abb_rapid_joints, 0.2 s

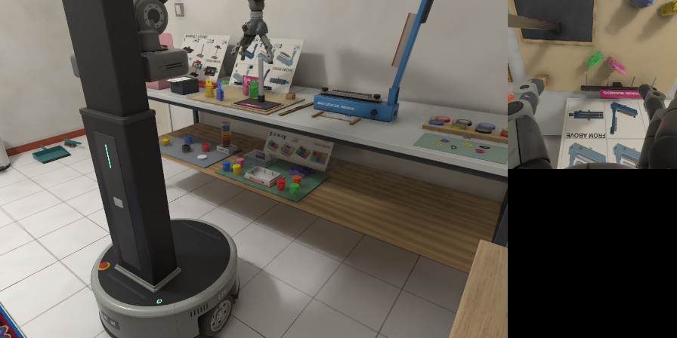R joints 12 44 18 81 -32 68 -96, 698 2 983, -1 3 -100, 8 100 2, 147, tips 0 -87 176, 30 124 157, 0 83 179, -30 122 159. Torso joints 801. Base. Camera -726 -960 1211, 74 51 -43, 56 -83 -2
MoveAbsJ [12.1,44.0,17.9,80.7,-31.5,68.1,-96.0], vmax, fine, tool0;
g_MoveTo 146.7;
Set_thumb [0.0,-86.5,175.8];
Set_index [30.3,124.3,157.4];
Set_middle [0.0,83.5,178.7];
Set_ring [-30.3,122.4,159.1];
Set_torso [801.3];
Set_base [0.0,0.0,0.0];

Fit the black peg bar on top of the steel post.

MoveAbsJ [5.7,51.8,16.6,68.4,-34.2,72.5,-94.1], vmax, fine, tool0;
g_MoveTo 147.8;
Set_thumb [0.0,-87.0,175.2];
Set_index [30.3,124.2,157.0];
Set_middle [0.0,84.4,177.8];
Set_ring [-30.3,125.6,156.0];
